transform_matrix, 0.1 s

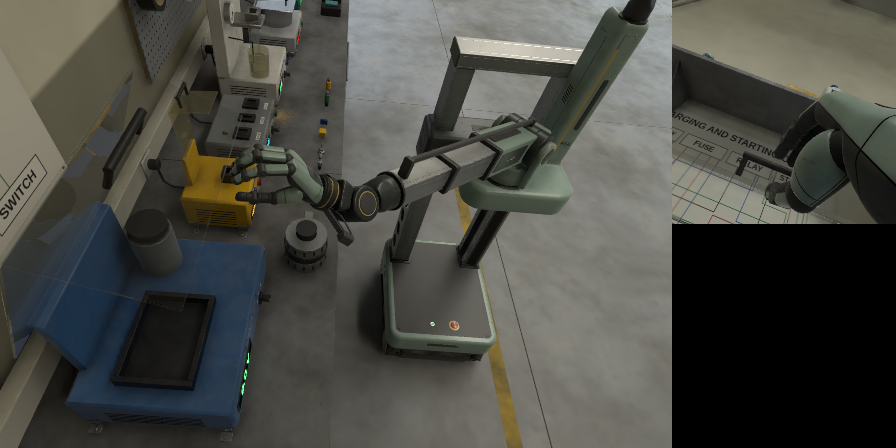R 603 -710 1447, 32 -95 -3, 0 -3 100, 27, tips 15 27 124, 21 68 126, 4 69 126, -12 69 121. Camera 1063 -580 1922, -64 4 -77, -4 100 8
matrix: 0.947 0.002 0.321 0.603 0.321 -0.032 -0.947 -0.710 0.008 0.999 -0.031 1.447; gripper: 0.027; thumb: 0.015 0.027 0.124; index: 0.021 0.068 0.126; middle: 0.004 0.069 0.126; ring: -0.012 0.069 0.121

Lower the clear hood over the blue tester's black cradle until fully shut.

matrix: 0.947 0.005 0.321 0.603 0.317 -0.153 -0.936 -0.726 0.044 0.988 -0.147 1.482; thumb: 0.015 0.026 0.125; middle: 0.004 0.068 0.126; ring: -0.012 0.068 0.121
